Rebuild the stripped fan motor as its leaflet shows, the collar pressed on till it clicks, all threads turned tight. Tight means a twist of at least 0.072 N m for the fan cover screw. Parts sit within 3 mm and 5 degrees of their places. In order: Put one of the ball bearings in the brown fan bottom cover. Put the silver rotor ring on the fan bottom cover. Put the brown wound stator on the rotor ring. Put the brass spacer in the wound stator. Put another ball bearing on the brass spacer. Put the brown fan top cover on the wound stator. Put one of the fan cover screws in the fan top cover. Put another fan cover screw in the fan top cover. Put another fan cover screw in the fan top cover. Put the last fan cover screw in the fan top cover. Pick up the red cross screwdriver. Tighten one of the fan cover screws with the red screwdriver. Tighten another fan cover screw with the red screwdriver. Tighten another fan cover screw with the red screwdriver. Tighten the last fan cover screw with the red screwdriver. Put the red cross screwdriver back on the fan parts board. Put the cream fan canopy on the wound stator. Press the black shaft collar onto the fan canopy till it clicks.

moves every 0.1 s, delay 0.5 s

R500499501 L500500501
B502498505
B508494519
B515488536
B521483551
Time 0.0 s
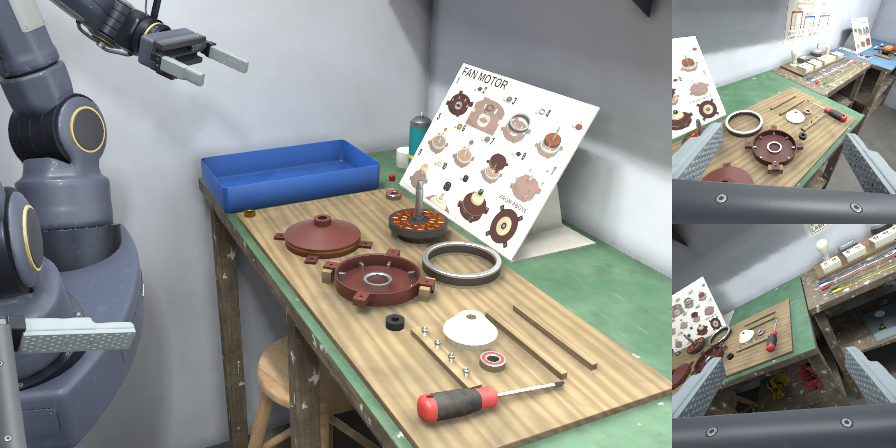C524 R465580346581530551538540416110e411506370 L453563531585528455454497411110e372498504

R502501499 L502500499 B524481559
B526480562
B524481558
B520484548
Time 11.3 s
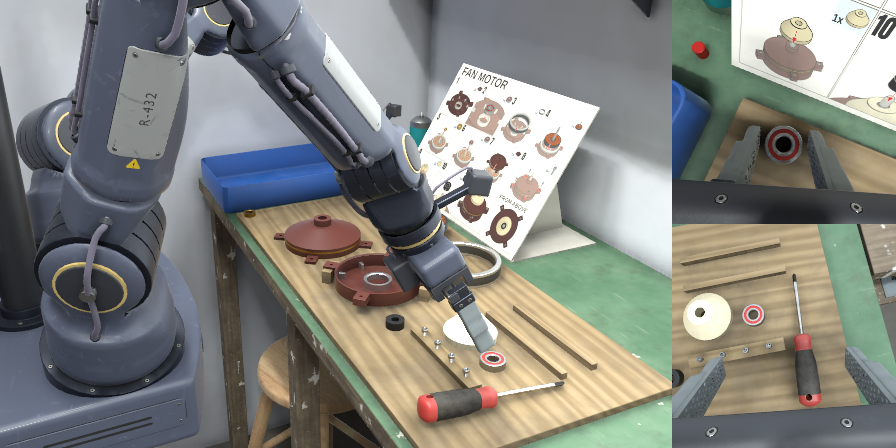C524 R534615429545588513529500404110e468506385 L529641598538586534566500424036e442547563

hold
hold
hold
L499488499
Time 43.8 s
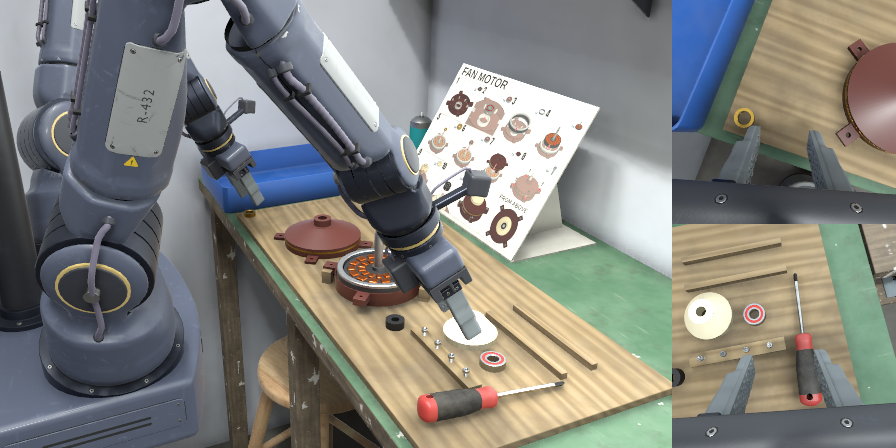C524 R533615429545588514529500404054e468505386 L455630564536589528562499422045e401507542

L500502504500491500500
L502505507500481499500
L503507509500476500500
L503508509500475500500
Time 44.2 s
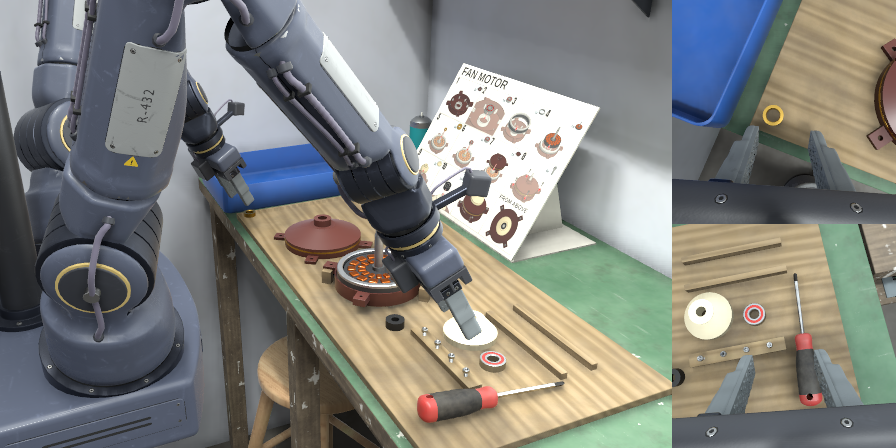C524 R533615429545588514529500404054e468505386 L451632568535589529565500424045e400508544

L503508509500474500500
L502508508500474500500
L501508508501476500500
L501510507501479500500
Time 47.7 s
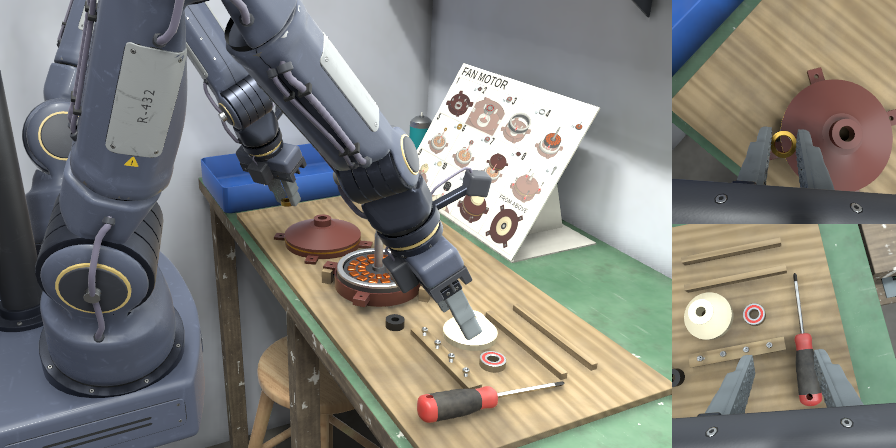C524 R533615429545588514529500404054e468505386 L477625548526589538582501442022e419509539

L531484458499519499500
L530484460499519500500
L530484460500519500500
L525489465500517500500
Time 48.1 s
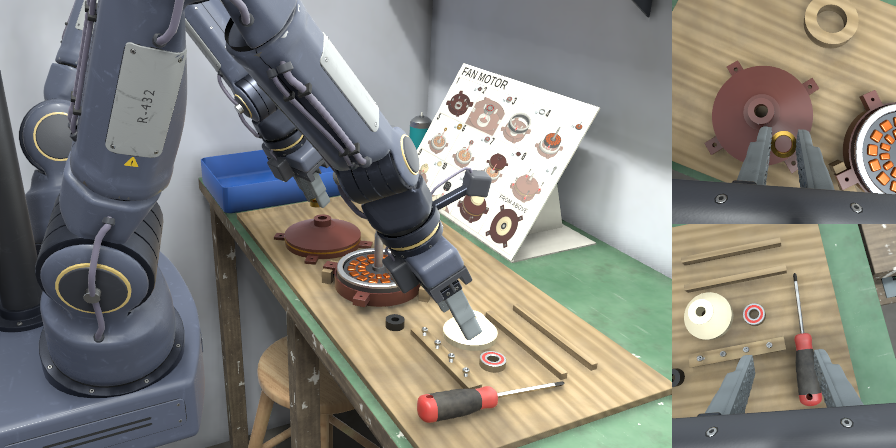C524 R533615429545588514529500404054e468505386 L491618530536589528561500421022e422508536

L520495472500514499500
L511503484500508499500
L503510494
L499508500
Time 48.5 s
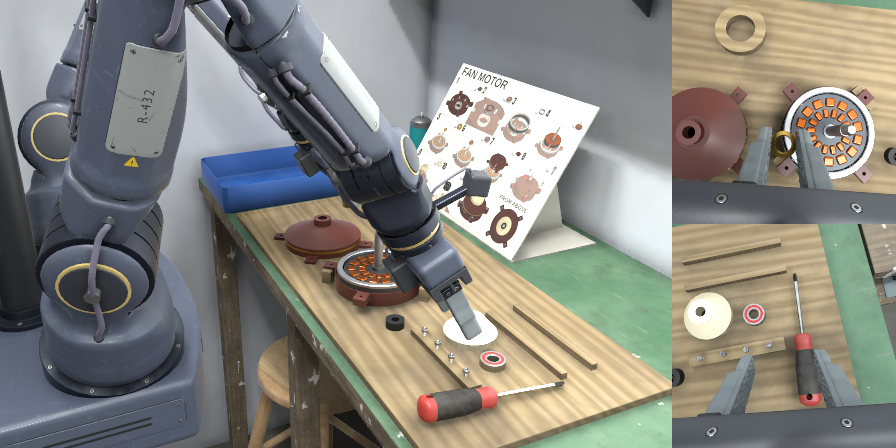C524 R533615429545588514529500404054e468505386 L505611512543589516536500407022e428510534

hold
hold
L500505500
L500511500
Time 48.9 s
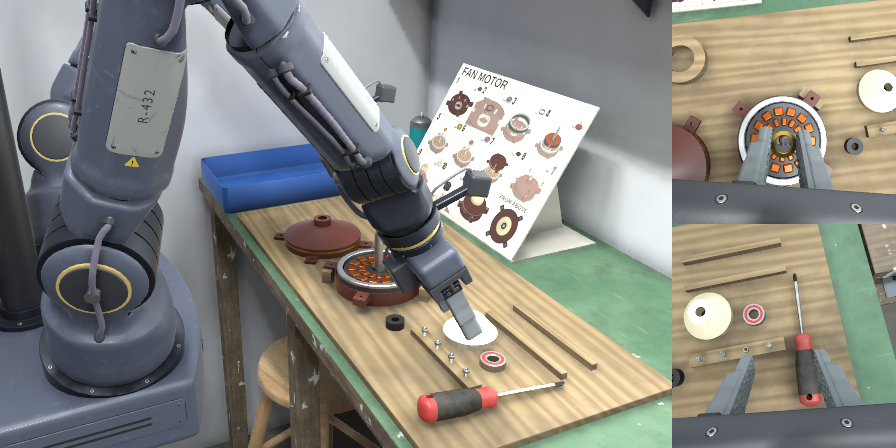C524 R533615429545588514529500404054e468505386 L515609501545589508517500401022e435513533

L500513500
L499511500
L499512500
L499513500
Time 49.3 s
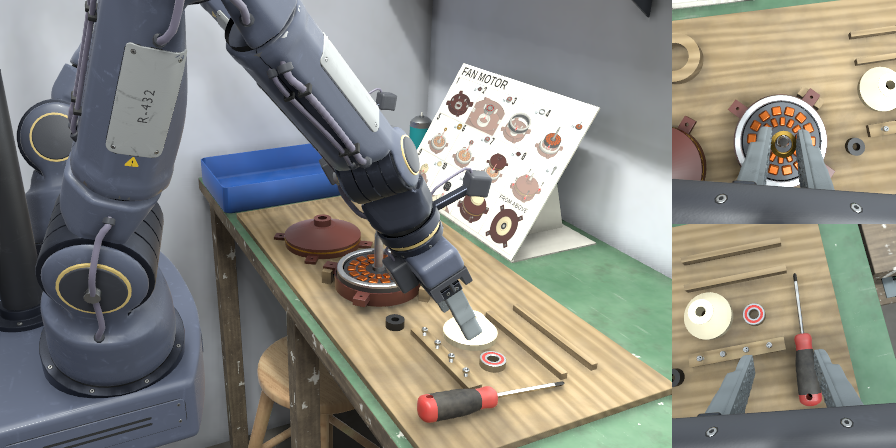C524 R533615429545588514529500404054e468505386 L515612500545589508517500401022e436513533

L499519500
L499524500
L499524500
L499520500
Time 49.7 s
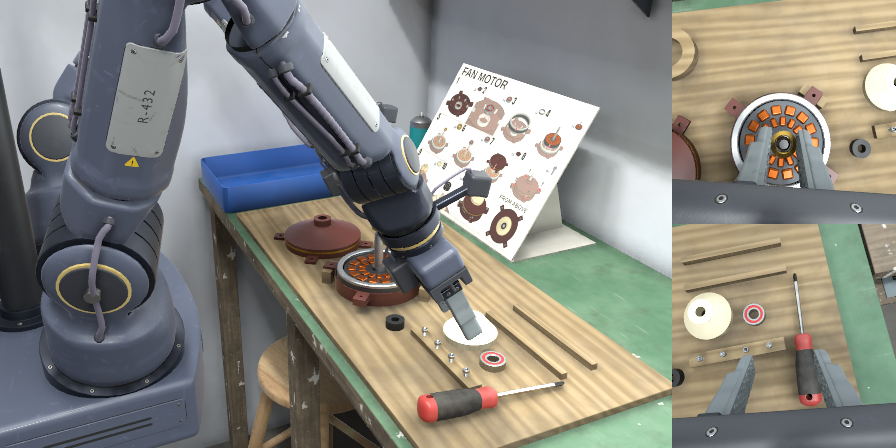C524 R533615429545588514529500404054e468505386 L515617500545589508517500401022e439515532

L499514500
L499510500
hold
hold
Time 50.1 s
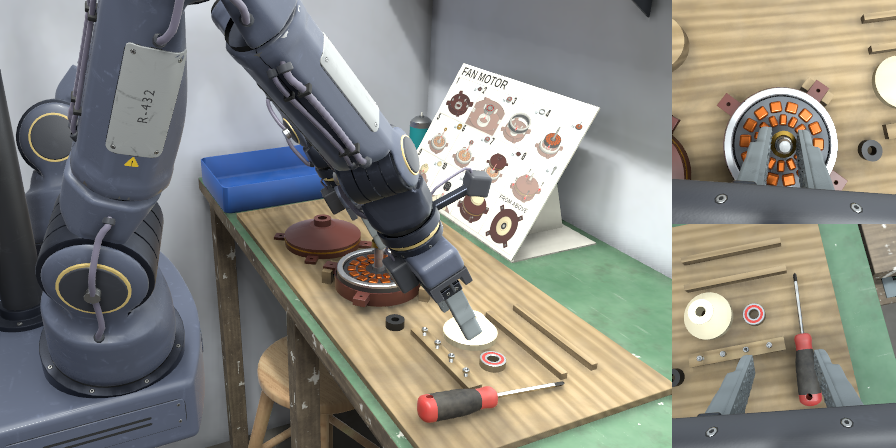C524 R533615429545588514529500404054e468505386 L515625500545589508517500401022e444518530

hold
hold
L499499500499500500516
hold
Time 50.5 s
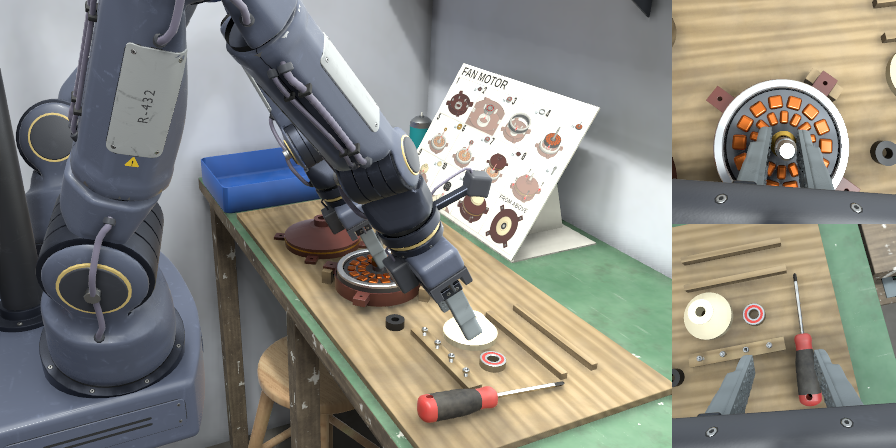C524 R533615429545588514529500404054e468505386 L515632500545589508517500401022e449521529

L499499500500500500500
hold
hold
hold
hold
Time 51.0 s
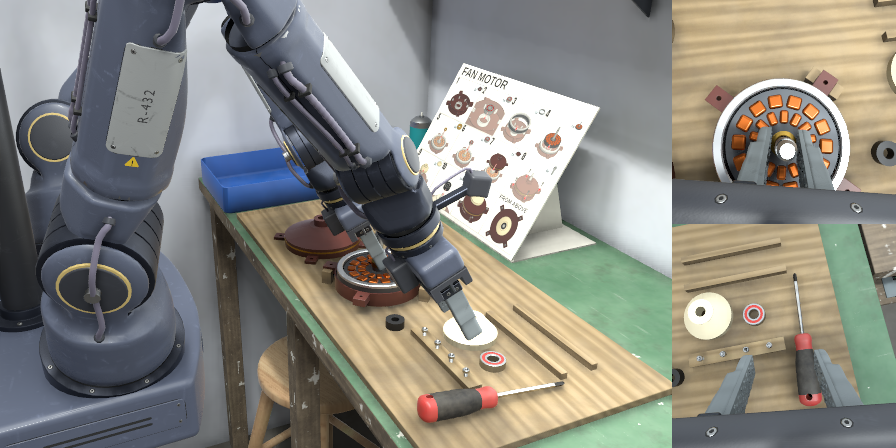C524 R533615429545588514529500404054e468505386 L515632500545589507517500401022e449521529

hold
R504504505500493500500 L498490500
R509509510500486500500 L498477500
R513514514500480500500 L499464501
R515516516500475499500 L499454502
R516517517500474499500 L495454507500499500500
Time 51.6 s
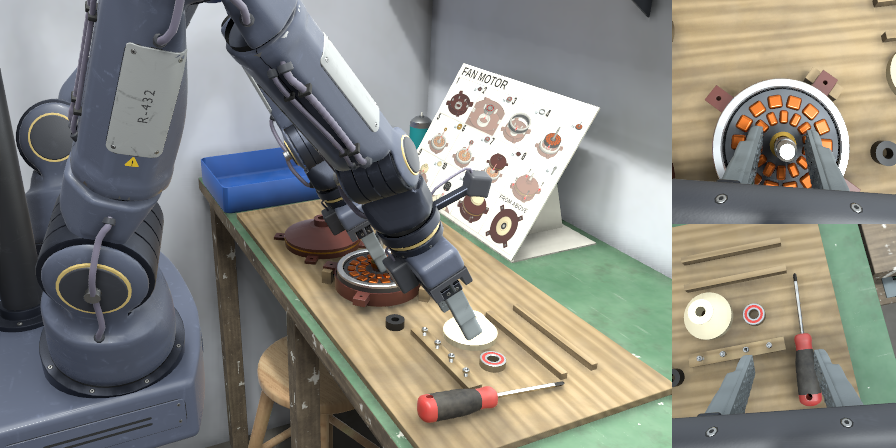C524 R533615429545588514529500404054e468505386 L515632500545589507517500401038e449521529

R516517517500473500500 L489460514500497500505
R515517517500474500500 L480479527500495500500
R514515515501476499500 L474496538500493500509
R511512513501480499500 L470504544500492500500
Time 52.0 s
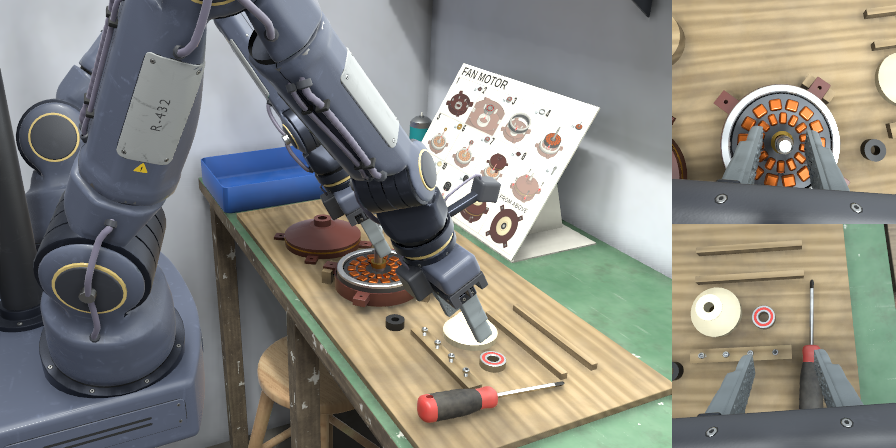C524 R537619433541588522546500411054e474509385 L515623500545589507517500401038e443517531

R507508509500486499500 L469506544500491500503
R503504505500492499500 L469506544500491500500
L469506545500491500504
L469506544501492500500
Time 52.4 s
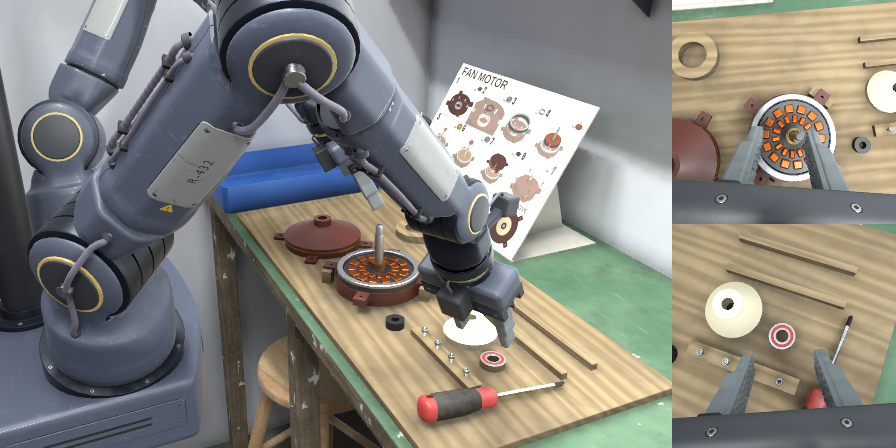C524 R544627440530588536577500436054e489523374 L510608507545589509521500402043e429511535

L469506544501492500500
L470506543500492500500
L469506544500491500500
L471505540500492499500
